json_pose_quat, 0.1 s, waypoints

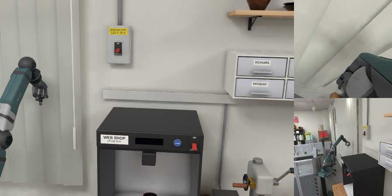R 466 297 1427, 0 0 -100, 83 56 0, 0, tips 21 44 81, 18 48 125, 6 44 74. Camera -146 -1231 1814, 64 74 -22, 76 -65 2
{"arm": {"position": [0.466, 0.297, 1.427], "rotation": [0.000, 0.466, 0.885, 0.000], "gripper": 0.000, "thumb": [0.021, 0.044, 0.081], "index": [0.018, 0.048, 0.125], "middle": [0.006, 0.044, 0.074]}}

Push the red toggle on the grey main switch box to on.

{"arm": {"position": [0.467, 0.298, 1.468], "index": [0.017, 0.049, 0.124]}}
